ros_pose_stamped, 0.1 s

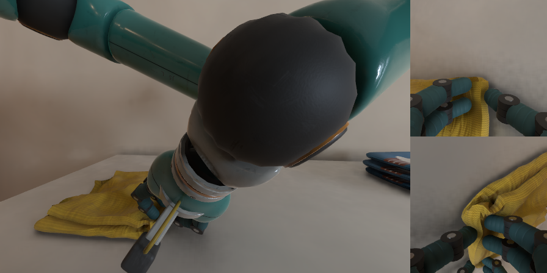R 416 92 823, 58 45 -68, 2 83 56, 5, tips 0 -10 142, 12 13 144, -12 11 144. L 540 81 823, 49 49 -72, 0 -83 -56, 12, tips 0 14 144, 12 -15 146, -12 -15 146. Base. Head 6 9. Camera 189 9 975, 98 10 -15, 10 -100 0
right_pose: {position: {x: 0.4160, y: 0.0915, z: 0.8229}, orientation: {x: 0.097, y: 0.912, z: 0.277, w: 0.286}}
right_gripper: {position: 0.0048}
right_thumb: {thumb_x: 0.0000, thumb_y: -0.0100, thumb_z: 0.1420}
right_index: {index_x: 0.0115, index_y: 0.0128, index_z: 0.1444}
right_middle: {middle_x: -0.0115, middle_y: 0.0111, middle_z: 0.1441}
left_pose: {position: {x: 0.5399, y: 0.0814, z: 0.8229}, orientation: {x: -0.925, y: 0.076, z: -0.240, w: 0.283}}
left_gripper: {position: 0.0121}
left_thumb: {thumb_x: 0.0000, thumb_y: 0.0143, thumb_z: 0.1440}
left_index: {index_x: 0.0115, index_y: -0.0152, index_z: 0.1456}
left_middle: {middle_x: -0.0115, middle_y: -0.0146, middle_z: 0.1457}
base: {forward: 0.0000, left: 0.0000, turn_left: 0.000}
head: {pan: 0.098, tilt: 0.149}

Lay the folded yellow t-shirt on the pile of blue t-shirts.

right_pose: {position: {x: 0.4158, y: 0.0935, z: 0.8219}, orientation: {x: 0.096, y: 0.912, z: 0.277, w: 0.286}}
right_gripper: {position: 0.0001}
right_thumb: {thumb_x: 0.0000, thumb_y: -0.0060, thumb_z: 0.1410}
right_index: {index_x: 0.0115, index_y: 0.0078, index_z: 0.1434}
right_middle: {middle_x: -0.0115, middle_y: 0.0071, middle_z: 0.1431}
left_pose: {position: {x: 0.5402, y: 0.0832, z: 0.8220}, orientation: {x: -0.925, y: 0.076, z: -0.241, w: 0.283}}
left_gripper: {position: 0.0033}
left_thumb: {thumb_x: 0.0000, thumb_y: 0.0103, thumb_z: 0.1430}
left_index: {index_x: 0.0115, index_y: -0.0109, index_z: 0.1443}
left_middle: {middle_x: -0.0115, middle_y: -0.0099, middle_z: 0.1438}
